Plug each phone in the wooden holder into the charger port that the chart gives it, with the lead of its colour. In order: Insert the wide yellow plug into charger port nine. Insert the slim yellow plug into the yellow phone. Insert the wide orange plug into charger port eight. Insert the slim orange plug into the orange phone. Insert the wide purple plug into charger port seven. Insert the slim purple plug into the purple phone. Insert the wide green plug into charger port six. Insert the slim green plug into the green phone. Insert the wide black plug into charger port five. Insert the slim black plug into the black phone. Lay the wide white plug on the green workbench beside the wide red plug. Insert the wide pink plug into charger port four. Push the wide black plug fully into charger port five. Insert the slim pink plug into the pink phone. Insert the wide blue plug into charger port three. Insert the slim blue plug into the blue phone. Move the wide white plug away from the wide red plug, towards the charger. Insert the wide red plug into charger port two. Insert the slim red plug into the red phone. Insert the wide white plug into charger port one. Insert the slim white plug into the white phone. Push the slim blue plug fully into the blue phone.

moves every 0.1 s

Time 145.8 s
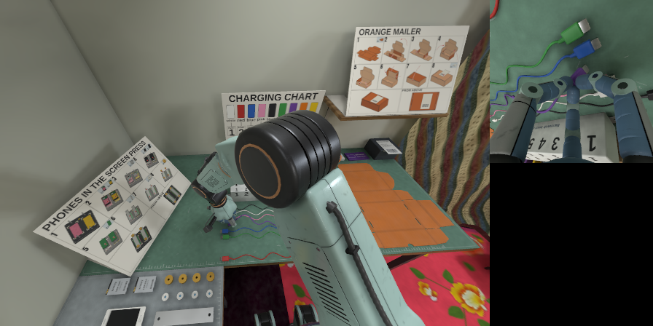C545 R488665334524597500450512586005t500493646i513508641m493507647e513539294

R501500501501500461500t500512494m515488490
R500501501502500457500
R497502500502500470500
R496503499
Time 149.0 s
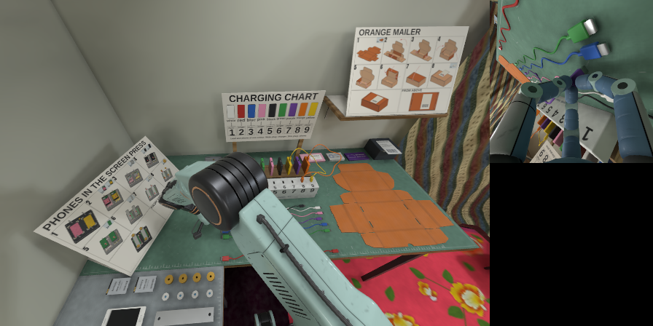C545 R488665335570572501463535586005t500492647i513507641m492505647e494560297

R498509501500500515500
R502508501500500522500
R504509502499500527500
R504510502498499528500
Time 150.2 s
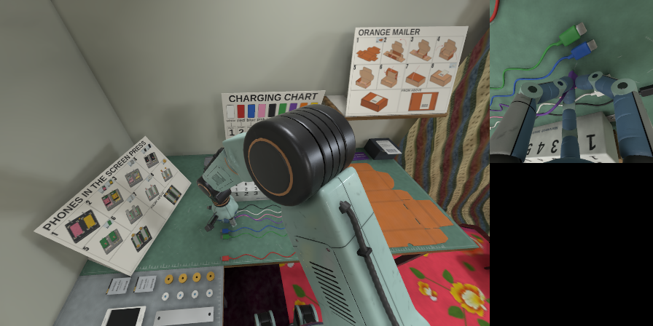C545 R487664334514599500449507586004t500494646i513507641m491501646e516537293

R502510500500500516500
R502509502500499512500
Ri499499500
hold
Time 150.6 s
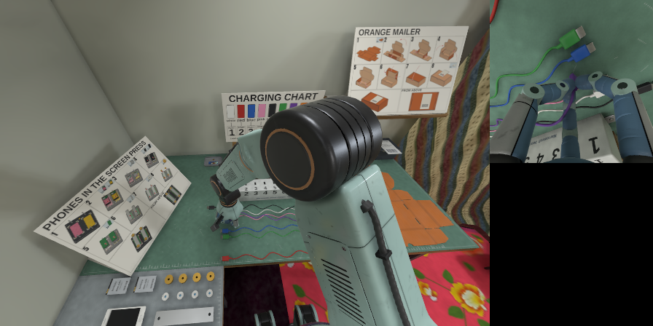C545 R488664333501600499448501586001t500498644i513507641m492501646e521534293

hold
Rm517494491
R499509503501500502500
R500509502500500509500
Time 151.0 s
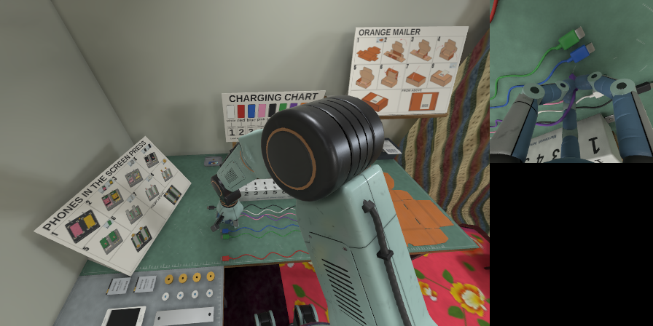C545 R488664333500600499448501586001t500498644i512507641m491502647e521533293

R502510500499499515500
R503509502500499512500
R501509503500500505500
hold
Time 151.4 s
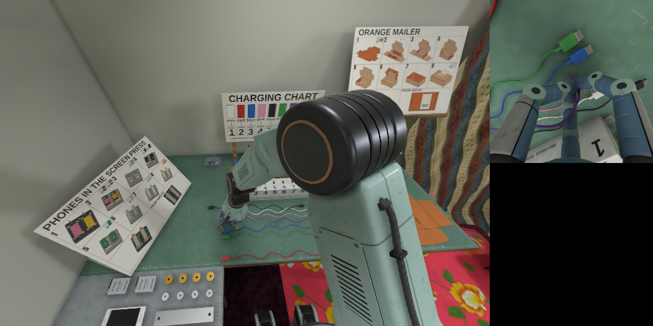C545 R489665333485599498448494585000t500500642i512507642m493502647e526532293

hold
hold
R500505502
R500503500
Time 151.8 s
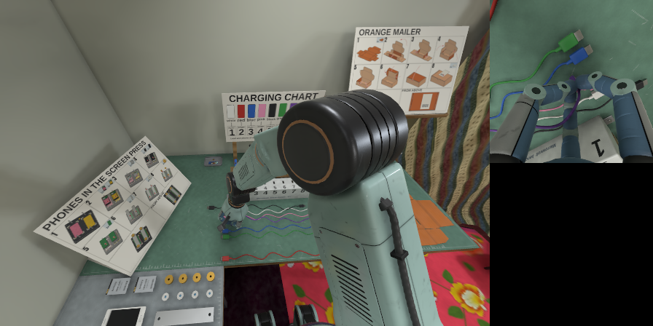C545 R489665333485599498448494585000t500500643i513507642m493502647e526532293

R500502500t500505498
hold
Ri498499500m517492490
Rt500493504i504503505m507498499
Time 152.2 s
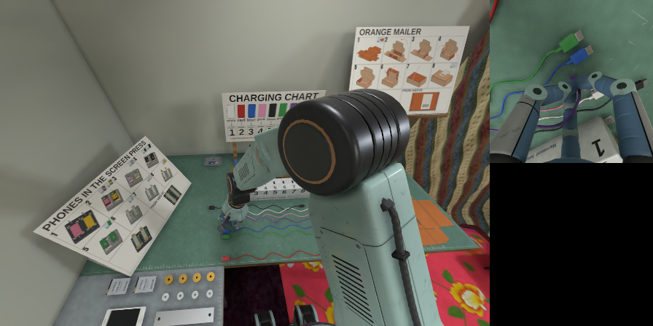C545 R489664332485599498448494585000t500501643i512507642m492503648e526531292

Ri505503503m498503500
Ri506504502m498503500
Rt500496502m498504500
Rt500496502i505503501m498504500
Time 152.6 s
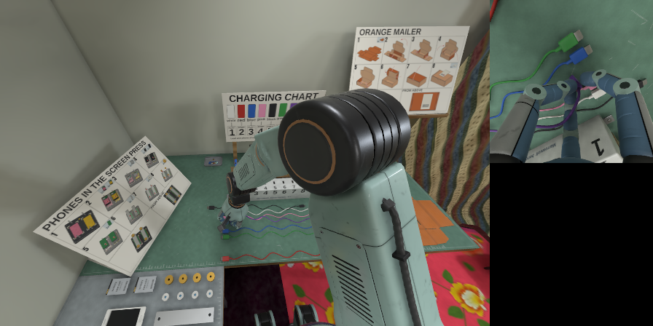C545 R489664332485599498448494585007t500500643i518511645m488505649e527531292

Ri505503501m498503500
Ri505503501m497503500
Ri505503501m497502500
Ri505503501m497502500
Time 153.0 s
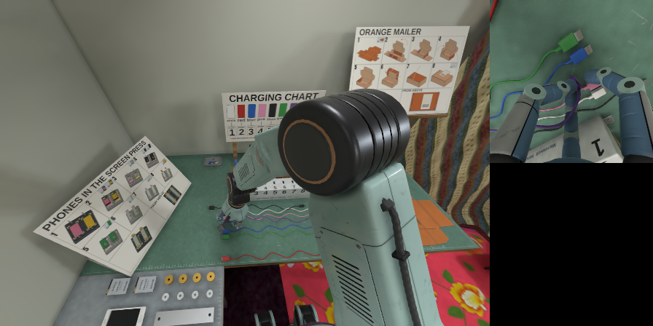C545 R489664332485599498448494585014t500500643i524514646m485508649e527531292

Ri505503501m497502500
Ri505502500m497502499
Rm497502500
Ri502501500m497502500
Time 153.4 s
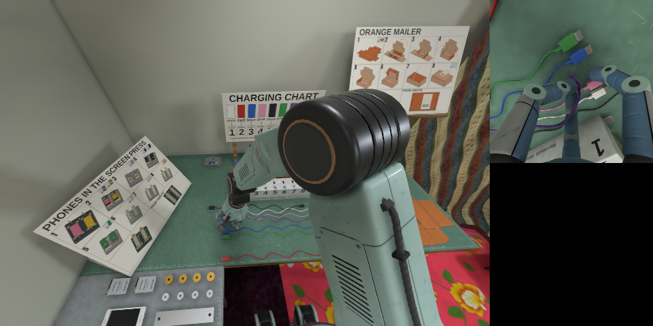C545 R489664332485599498448494585019t500500643i529516647m482510648e527531292

Rm497502499
Rm497502499
Rm497502499
Rm497502499
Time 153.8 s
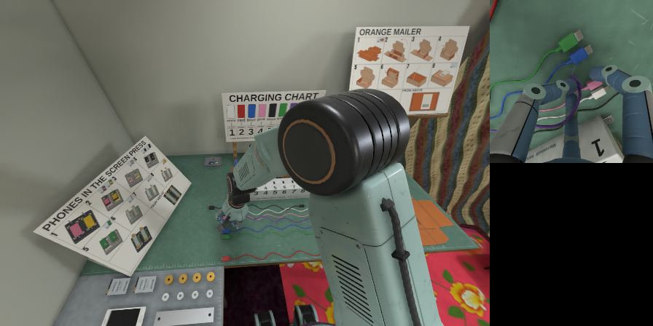C545 R489664332485599498448494585023t500500643i529517647m479513647e527531292

Rm497502499
Rm496502500
Rm496502500
Rm495502500
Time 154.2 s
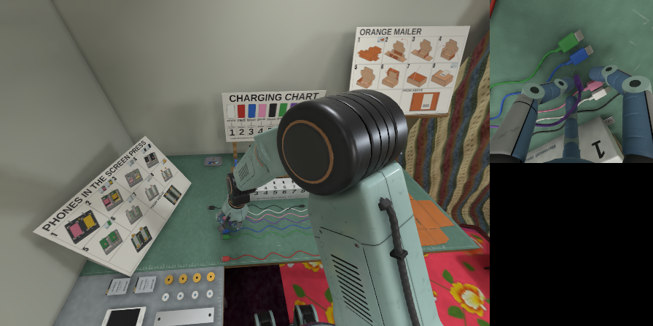C545 R489665332485599498448494585028t500496645i529517647m475514647e526532292

Rm495502500
Rm495503500
Rm495503500
Rm495503500
